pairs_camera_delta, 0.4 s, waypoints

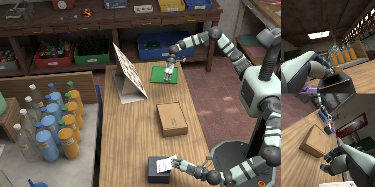R 189 -88 1731, -7 82 57, -29 53 -80, 15, tips 13 26 104, 18 53 105, 3 54 105, -11 53 102. L 174 342 1312, -60 -4 80, 72 40 56, 0, tips 12 -33 104, 14 -41 105, 5 -38 53, -8 -37 46. Base. Camera 2069, -5 -75 -65

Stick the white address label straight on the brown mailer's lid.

R: position x=+1 y=+0 z=+0 grip=+1 thumb thumb_x=+0 thumb_y=+0 thumb_z=+0 index index_x=+0 index_y=-1 index_z=+0 middle middle_x=+0 middle_y=+0 middle_z=+0 ring ring_x=+0 ring_y=+0 ring_z=+0 | L: position x=+19 y=-68 z=-23 rotation rx=-0.3 ry=-0.4 rz=-0.4 thumb thumb_x=+3 thumb_y=-5 thumb_z=-1 index index_x=+1 index_y=+3 index_z=-1 middle middle_x=+0 middle_y=+1 middle_z=+2 ring ring_x=+0 ring_y=+1 ring_z=+2 | base forward=+0 left=+0 turn_left=+0.0
